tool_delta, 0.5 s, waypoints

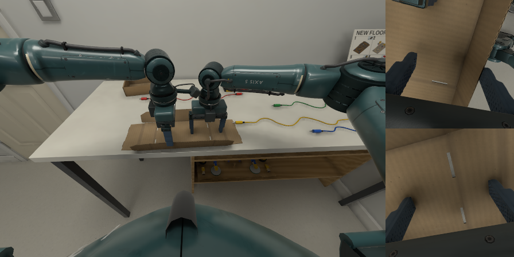R 52 362 370, 0 100 1, 100 0 6, 100. L -74 317 316, 1 100 3, 7 3 -100, 85. Base. Camera 1225, 0 69 72, 100 0 0

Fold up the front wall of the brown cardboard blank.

R499500514499499499501 L499447514501500500499 B500500500
